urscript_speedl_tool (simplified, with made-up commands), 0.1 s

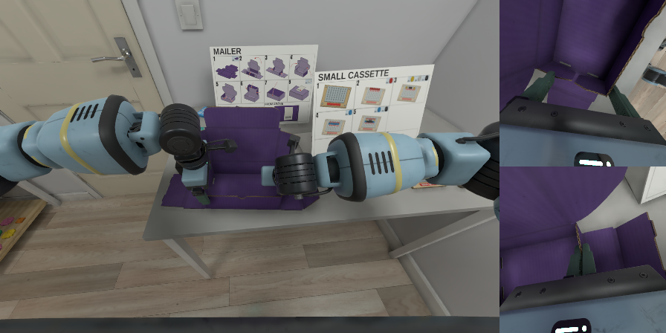R 86 408 322, 1 80 60, 100 -1 0, 2. L -124 386 284, 0 99 17, 10 16 -98, 99. Base. Camera 450, 0 74 67, 100 0 0

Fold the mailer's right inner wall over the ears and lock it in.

right: speedl(in_tool([0.007, 0.003, -0.008, 0.05, -0.07, 0.00]), a=5)
right: rq_move(203)
left: speedl(in_tool([0.000, 0.000, 0.000, 0.00, 0.00, 0.00]), a=5)
left: rq_move(37)
set_base([0.000, 0.000, 0.00])
